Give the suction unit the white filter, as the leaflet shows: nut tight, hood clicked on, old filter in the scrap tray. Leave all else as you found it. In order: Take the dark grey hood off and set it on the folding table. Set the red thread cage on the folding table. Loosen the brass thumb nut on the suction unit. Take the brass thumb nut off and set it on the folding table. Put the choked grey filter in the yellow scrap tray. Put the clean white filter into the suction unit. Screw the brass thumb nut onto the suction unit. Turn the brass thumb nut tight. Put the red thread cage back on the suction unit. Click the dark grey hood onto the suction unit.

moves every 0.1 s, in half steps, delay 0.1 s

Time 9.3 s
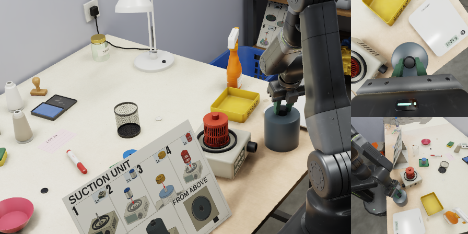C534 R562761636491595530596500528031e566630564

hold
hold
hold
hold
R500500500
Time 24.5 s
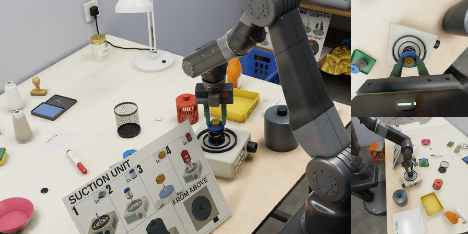C534 R509756617500600500598500478037e542633558

R501500498500610500500
R500500497500610500500
R501498498502610501500
R501498498502610501500
R501500498500612500500
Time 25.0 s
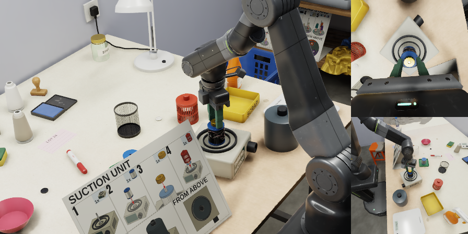C534 R509756617500600500521500402037e542633558

R501500498500612500500
R501498498500600500500
R501498498500560500500
hold
hold
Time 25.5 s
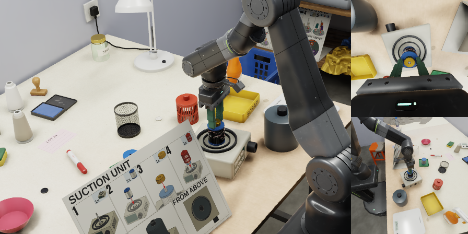C534 R509756617500600500446500416037e542634558

R501498498502500501463
hold
hold
hold
hold
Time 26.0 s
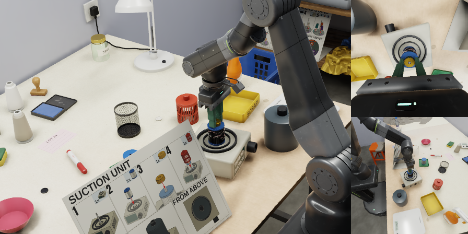C534 R509756617500600500445500417028e542634558

hold
R501498498500488500500
R501498498500448500500
R501498498500410500500
R501498498500394500500
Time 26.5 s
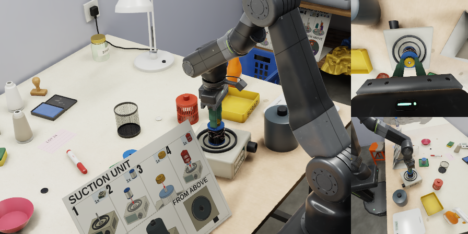C534 R509756617500600500468500405027e542634558

R500498497500390500500
R500498497500388500500
R500498497500388500500
R500496497500390500500
R500496497500390500500
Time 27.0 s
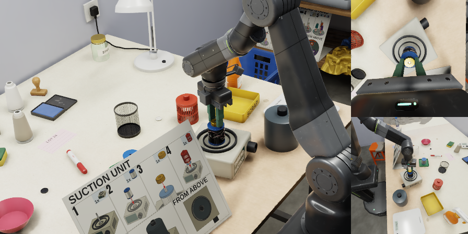C534 R509756617500600500573500431027e542634558

R501496496500390500500
R501496496500388500500
R501496496500388500500
R501496496500390500500
R501496496500390500500
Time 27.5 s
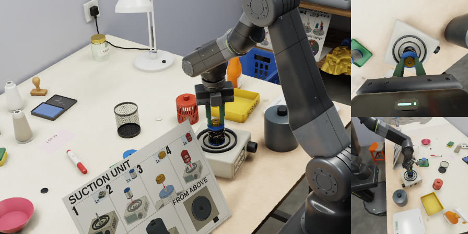C534 R509756617500600500598500518027e542634558

R502496497500388500500
R502496497500388500500
R502494497500390500500
R502494497500390500500
R502494497500390500500
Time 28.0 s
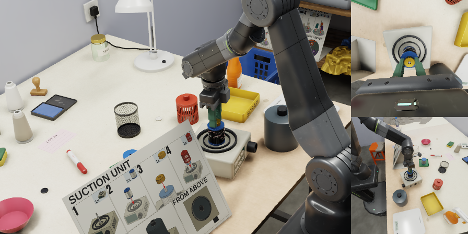C534 R509756617500600500534500594027e542634558

R502494497500390500500
R502494497500388500500
R502494497500388500500
R502494497500390500500
R502494497500390500500
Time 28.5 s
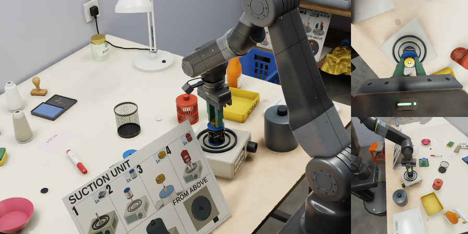C534 R509756617500600500436500577027e542633558

R501494498500388500500
R501492498500388500500
R501492498500390500500
R501492498500390500500
R501492498500400500500
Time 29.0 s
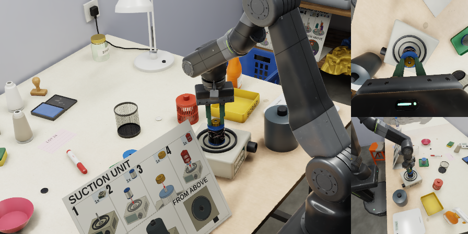C534 R509756617500600500401500484027e542633558

R501492498500440500500
R501492498500480500500
R501492498500496500500
hold
hold
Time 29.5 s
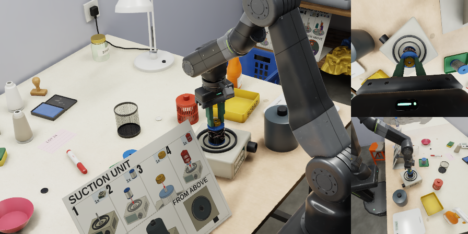C534 R509756617500600500414500449027e542633558

R501492498500500500510
hold
hold
hold
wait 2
R501502498500512500500
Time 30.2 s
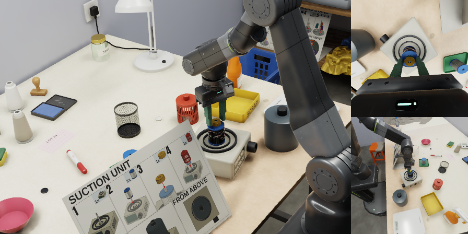C534 R509755617500600500414500449037e543633558

R501500498500552500500
R501500498500590500500
R501500498500606500500
R502500497500610500500
R502498497500612500500
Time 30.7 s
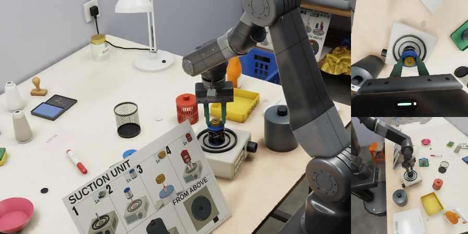C534 R509755617500600500401500513037e543633558

R501498498500612500500
R500498497500610500500
R500500497500610500500
R501500498500610500500
R501498498500610500500
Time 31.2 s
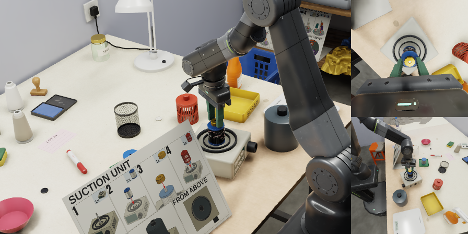C534 R509755617500600500471500596037e542633558

R501498498500610500500
R501498498500612500500
R501500498500612500500
R501500498500610500500
R501500498500610500500
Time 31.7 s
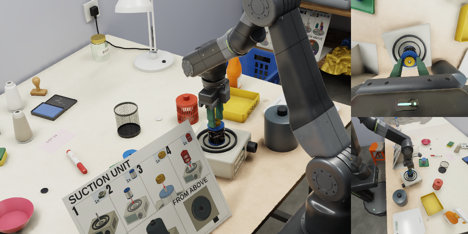C534 R509755617500600500560500580037e542633558

R501498498500610500500
R501498498500610500500
R501498498502610501500
R501500498502612501500
R501500498500612500500
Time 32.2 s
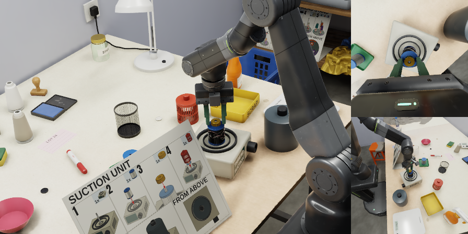C534 R509755617500600500599500489037e542633558

R501500498500610500500
R501498498500610500500
R501498498500610500500
R501498498502610501500
R501500498502610501500
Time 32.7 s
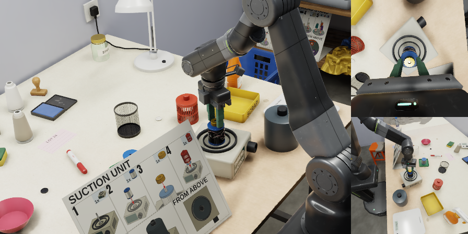C534 R509756617500600500540500408037e542634558

R500498497500612500500
R501500498500612500500
R501500498500600500500
R501498498500560500500
R501498498
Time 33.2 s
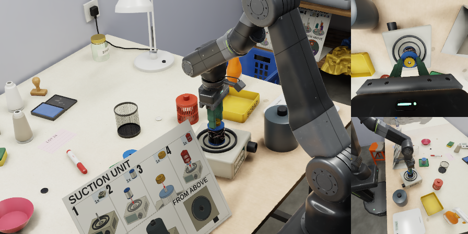C534 R509756617500600500446500416037e542634558

hold
R501498498502500501463
hold
hold
hold
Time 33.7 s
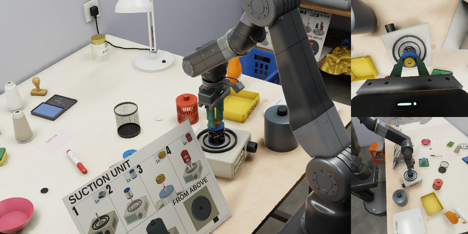C534 R509756617500600500445500417037e542633558

hold
hold
R501500498500488500500
R501498498500448500500
R501498498500410500500
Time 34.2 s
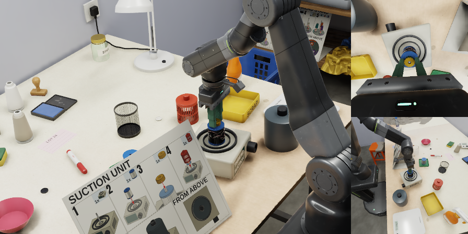C534 R509756617500600500452500412029e542633558

R501498498500394500500
R501498498500390500500
R501498498500388500500
R501498498500388500500
R501498498500390500500
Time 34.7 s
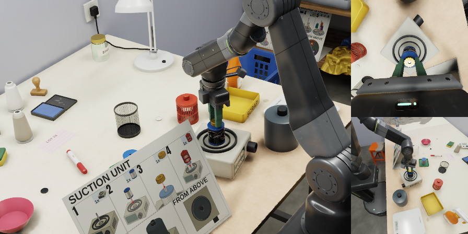C534 R509756617500600500548500412029e542633558

R502498497500390500500
R502496497500390500500
R502496497500388500500
R502496497500388500500
R502496497500390500500
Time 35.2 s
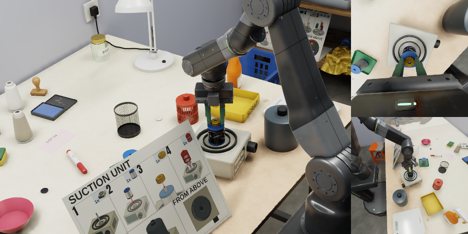C534 R509755617500600500600500498029e542633558

R502496497500390500500
R502496497500390500500
R502496497500388500500
R502496497500388500500
R502496497500390500500
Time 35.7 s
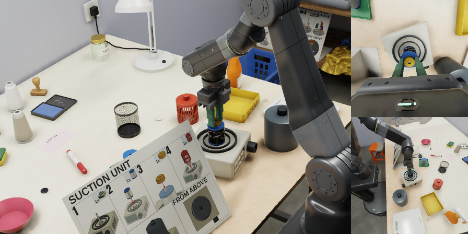C534 R509755617500600500553500585029e542633558

R502494497500390500500
R502494497500388500500
R502494497500388500500
R502494497500390500500
R502494497500390500500
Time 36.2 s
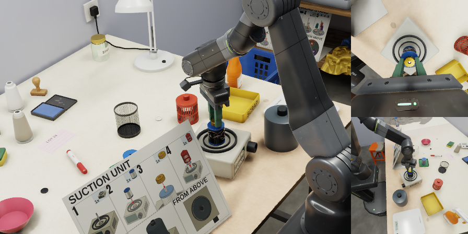C534 R509755617500600500445500583029e542633558

R502494497500390500500
R501494498500390500500
R501494498500388500500
R501492498500388500500
R501492498500390500500
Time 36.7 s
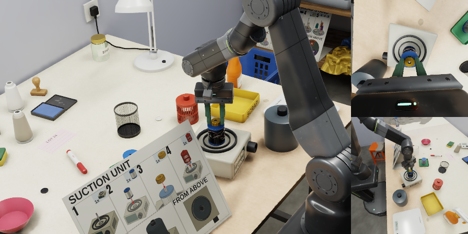C534 R509755617500600500400500504029e542633558

R501492498500400500500
R501492498500440500500
R501492498500480500500
hold
hold
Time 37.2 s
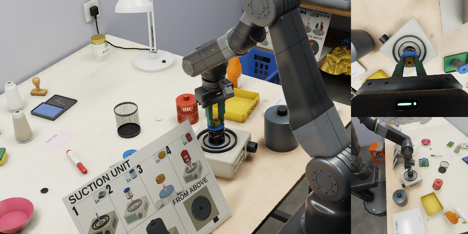C534 R509755617500600500414500449029e543633558

R501492498500500500510
R501492498500500500508
hold
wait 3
R501502498500510500500
R501502498500550500500
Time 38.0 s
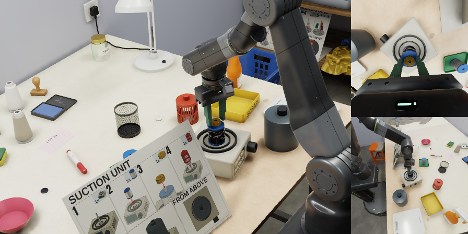C534 R509754617500600500413500450037e543633557

R502500497500590500500
R502498497500608500500
R500498497500610500500
R500500497500610500500
R501500498500610500500
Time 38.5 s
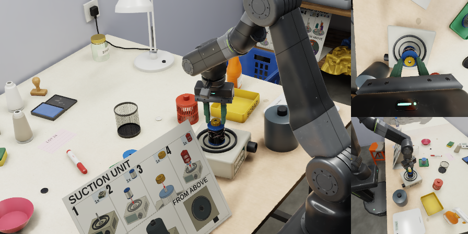C534 R509755617500600500406500533037e543633557

R501500498500612500500
R501498498500612500500
R501498498500610500500
R501498498500610500500
R501500498500610500500
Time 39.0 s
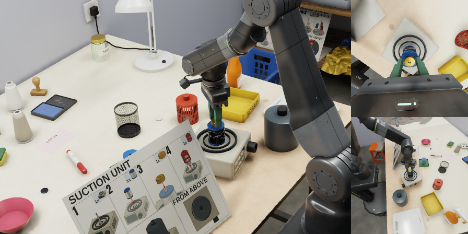C534 R509755617500600500481500598037e543633558

R501500498500610500500
R501500498500610500500
R501498498500612500500
R501498498500612500500
R501498498500610500500
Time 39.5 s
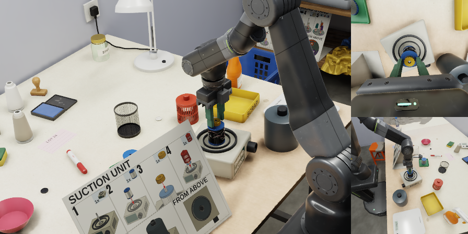C534 R509755617500600500582500557037e542633558

R501500498500610500500
R501500498500610500500
R501500498502610501500
R501498498502612501500
R502498497500612500500
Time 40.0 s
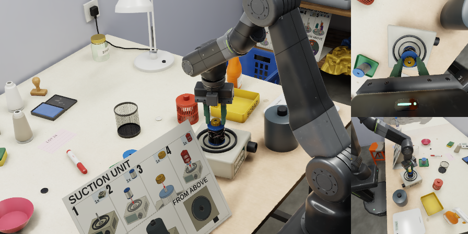C534 R509755617500600500595500468037e542633558

R501498498500610500500
R501500498500610500500
R500500497500610500500
R501500498500610500500
R501498498502610501500
